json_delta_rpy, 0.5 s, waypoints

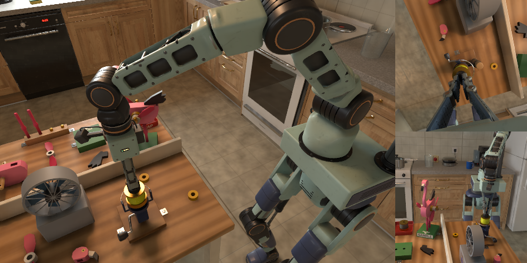R 588 -98 209, 1 1 -100, 3 -100 -1, 9. Base. Camera 592 390 761, -28 -71 -65, -93 38 -1

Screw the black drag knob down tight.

{"arm": {"position": {"x": 0.0, "y": -0.1, "z": 0.0}, "grip": 0.33}}
